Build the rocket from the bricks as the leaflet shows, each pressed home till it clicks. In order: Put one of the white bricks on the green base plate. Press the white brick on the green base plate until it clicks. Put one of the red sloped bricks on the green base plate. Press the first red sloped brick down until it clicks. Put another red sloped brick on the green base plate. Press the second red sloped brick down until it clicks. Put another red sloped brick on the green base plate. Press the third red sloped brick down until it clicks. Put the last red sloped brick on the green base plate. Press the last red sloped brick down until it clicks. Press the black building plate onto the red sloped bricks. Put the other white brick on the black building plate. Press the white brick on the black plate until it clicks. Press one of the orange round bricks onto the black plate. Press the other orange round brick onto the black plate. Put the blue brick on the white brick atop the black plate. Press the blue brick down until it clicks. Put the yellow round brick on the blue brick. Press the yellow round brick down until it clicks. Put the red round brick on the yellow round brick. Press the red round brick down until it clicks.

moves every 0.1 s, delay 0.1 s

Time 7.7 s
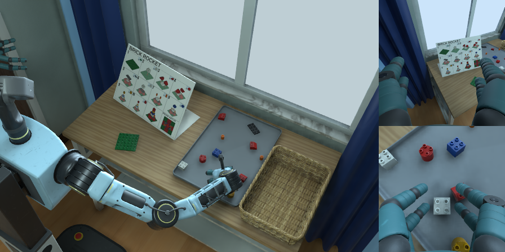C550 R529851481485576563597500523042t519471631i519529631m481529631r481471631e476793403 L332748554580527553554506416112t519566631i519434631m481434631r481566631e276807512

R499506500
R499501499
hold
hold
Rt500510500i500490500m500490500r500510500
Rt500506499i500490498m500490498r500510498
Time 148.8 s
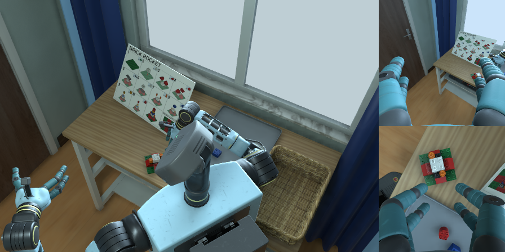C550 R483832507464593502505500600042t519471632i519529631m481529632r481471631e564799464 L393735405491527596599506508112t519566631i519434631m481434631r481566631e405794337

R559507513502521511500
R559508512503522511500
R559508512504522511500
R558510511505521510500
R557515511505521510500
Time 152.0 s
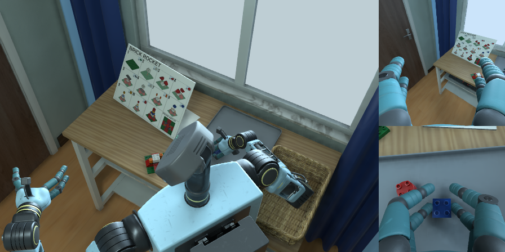C550 R528854517449578537560500580018t519483630i519518630m481521631r481478631e593802430 L393735405490527596599506508112t519566631i519434631m481434631r481566631e405794336

hold
Rm500495499r500506499
Rt500499500m500494499r500507499
R500498499
R500488499m500493498r500508499
R496476498500499500500m500492498
R482469496500493500500r500509498
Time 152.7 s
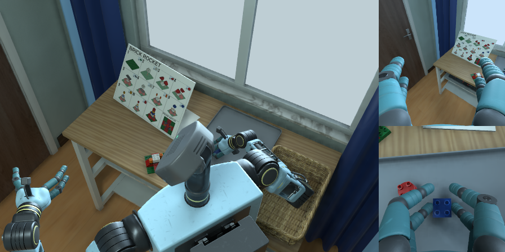C550 R528851517449578538560500580022t519481631i519519631m481522632r481478632e594802430 L393735405490527596599506508112t519566631i519434631m481434631r481566631e405794336

R464469493500487500500m500491498
R449475490500482500500m500491497
R441482489500479500500m500490497r500510497
R438487488500477501500
R436490487500476501500m500489497r500511497
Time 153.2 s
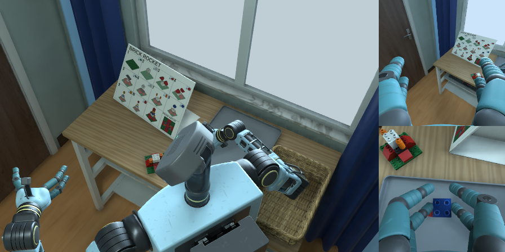C550 R510841514443578526541500591022t519481631i519519631m481522632r481478632e591801439 L393735405490527596599506508112t519566631i519434631m481434631r481566631e405794336

R436491487500476501500r500511496
R436492487500477501500m500488496r500512496
R436492487500477501500
R436494486500477501500m500487496r500512496
R437495487501477500500r500513496
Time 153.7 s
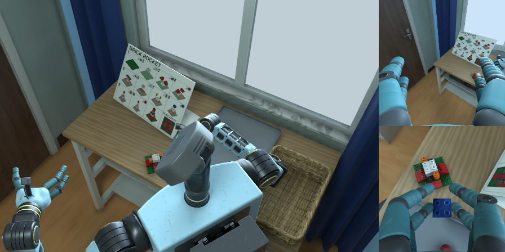C550 R482838508437578505508500600022t519481631i519519631m481522632r481479632e575803453 L393735405490527596599506508112t519566631i519434631m481434631r481566631e405794336

R441496487501478500500m500486496r500513495
R452500490500482501500r500514495
R466505492500487501500m500485495
R481506495
Rm500484495r500515495
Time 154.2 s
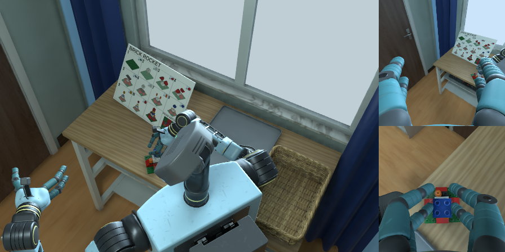C550 R461838503438578488481500598022t519481631i519519631m481522632r481479631e555802461 L393735405490527596599506508112t519566631i519434631m481434631r481566631e405794336

R499500499501499500500
hold
Rm500483494r500516494
hold
R501501499m500482494
R502503499r500517494
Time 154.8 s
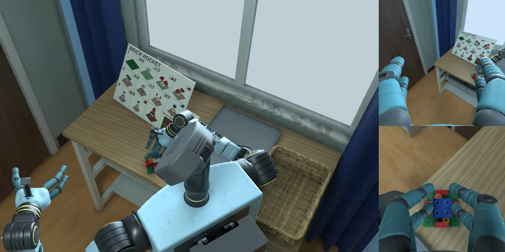C550 R459838503438578487479499598022t519481631i519519631m481521632r481479631e553802462 L393735405490527596599506508112t519566631i519434631m481434631r481566631e405794336

R503506500500499500500m500481494
R503507500m500481493
R502506500m500480493r500518494
R501504500
R501503500
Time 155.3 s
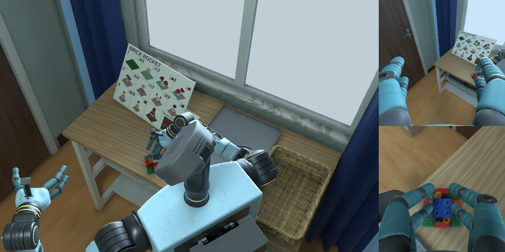C550 R460841503439578487478499598022t519481631i519519631m481521632r481479631e553802461 L393735405490527596599506508112t519566631i519434631m481434631r481566631e405794336

R501502499m500479492r500519493
hold
Rr500520493
Rm500478492
R501501500
Rr500521493
Rm500477491r500521492
Rt500491500i500509500m500498499r500500499
Rm500509500r500490500
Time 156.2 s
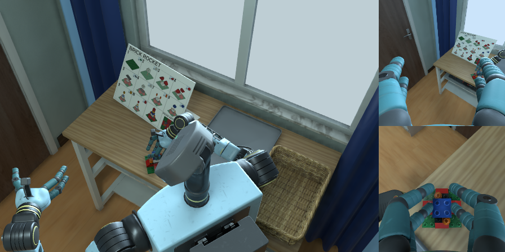C550 R460842503439578487478499598022t519481631i519519631m481521631r481479631e553802461 L393735405490527596599506508112t519566631i519434631m481434631r481566631e405794336

Ri500508500
Rm500509500r500490500
Ri500502500r500497500
R501499499m500501500r500501500
Rm500499500
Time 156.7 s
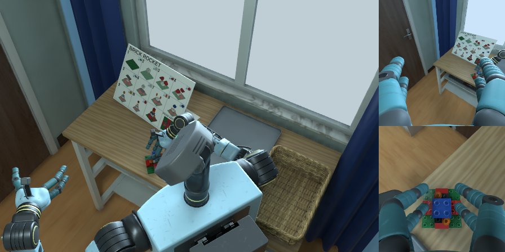C550 R460842503439578487478499598040t519472631i519528631m481530631r481469631e553802461 L393735405490527596599506508112t519566631i519434631m481434631r481566631e405794336

Rm500498500
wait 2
R502489499t500512500i500488500m500488500r500512500
R502479500m500487500r500513500
R502480500t500513500i500488500m500487500r500513500
Rt500503499i500496499m500495499r500505499
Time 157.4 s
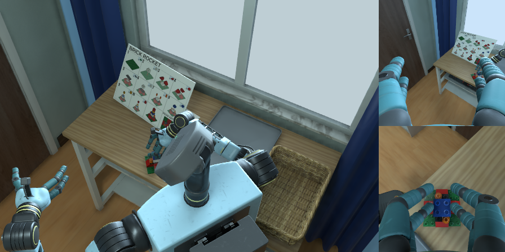C550 R460838503438578487478499598021t519482631i519519631m481520632r481480632e553802462 L393735405490527596599506508112t519566631i519434631m481434631r481566631e405794336

R501498499t500511496i500484494m500484494r500516494
R501501500t500504500i500495500m500495500r500505500
R501502500t500506498i500491497m500490497r500510497
Rt500512495i500482492m500481491r500518491
R501501499t500502499i500498499m500497499r500503499
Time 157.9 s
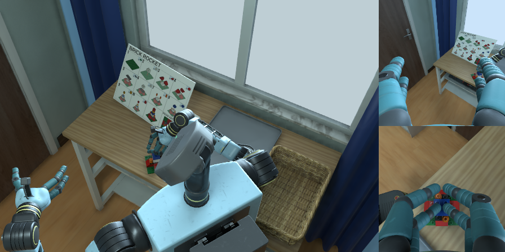C550 R460837503439578487478499598001t519491629i519508629m481508629r481492629e553801462 L393735405490527596599506508112t519566631i519434631m481434631r481566631e405794336

R501501499t500506498i500491497m500490496r500510496
Rt500496502i500504502m500503502r500496502
R501501500t500496502i500506503m500506502r500495502
R501503500
R501505499t500498501m500504501
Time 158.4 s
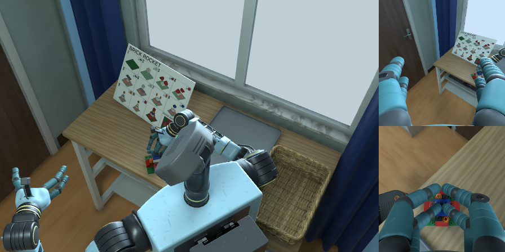C550 R460838503439578487478499598003t519490630i519509630m481509630r481491630e553801462 L393735405490527596599506508112t519566631i519434631m481434631r481566631e405794336

R501507499i500501501m500501501r500498501
R501509499
R501510500r500498502
R501510500
R501510500r500497502
